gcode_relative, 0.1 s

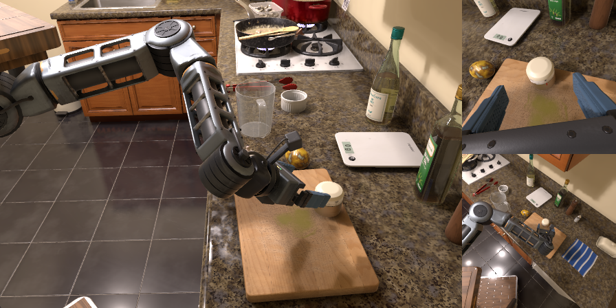R 672 -561 1044, 82 -14 -56, -21 -98 -5, 94. Camera 170 -873 1530, 57 59 -58, 71 -71 -3

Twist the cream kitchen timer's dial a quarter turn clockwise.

G91 G1 X1.0 Y0.6 Z-0.7
